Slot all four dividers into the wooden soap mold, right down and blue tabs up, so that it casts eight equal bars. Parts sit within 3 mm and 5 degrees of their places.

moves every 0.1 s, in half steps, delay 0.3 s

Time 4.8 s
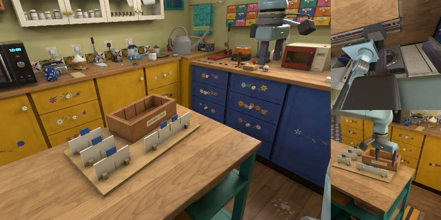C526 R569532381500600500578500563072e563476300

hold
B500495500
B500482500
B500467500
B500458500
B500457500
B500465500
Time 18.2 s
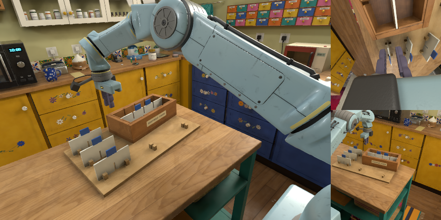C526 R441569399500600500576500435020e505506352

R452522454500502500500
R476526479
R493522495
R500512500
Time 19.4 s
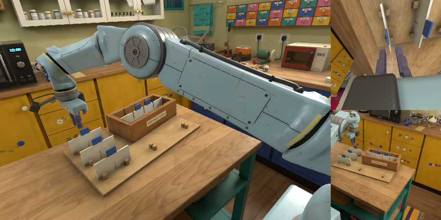C526 R423577382500600501574500433020e495515344

R503536499
R503524499
R501514498
R501506498
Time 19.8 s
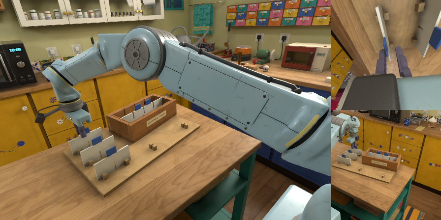C526 R424587382500600500574500433020e495516346

hold
R500500500
R500500500500500500480
hold
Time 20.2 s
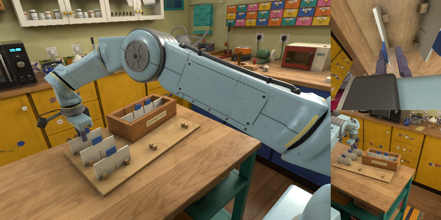C526 R425589381500600500574500433020e495517346

hold
hold
hold
hold
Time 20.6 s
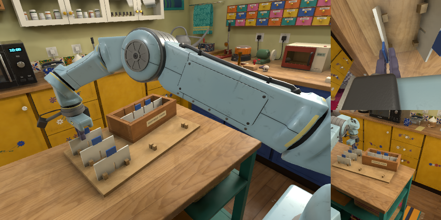C526 R425589381500600500574500433004e495517346

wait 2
R500480500
R500456500500502500500
R500434500500512500500
R500422500498522499500
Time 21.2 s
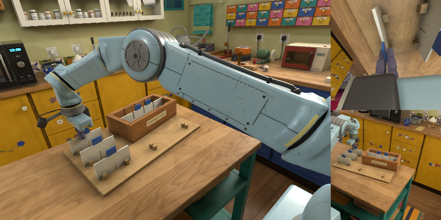C526 R425587381500600500574500433004e495516346

R501410503500530500500
R506408507500534500500
R516426518500536500500
R530450532500538500500
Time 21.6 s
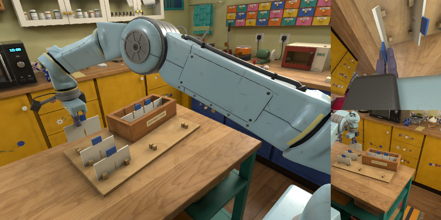C526 R425573382500600500566500425004e496512344

R547474550500540500500
R558490559500538500500
R562498565500538500500
R562498565500538500500e539484536
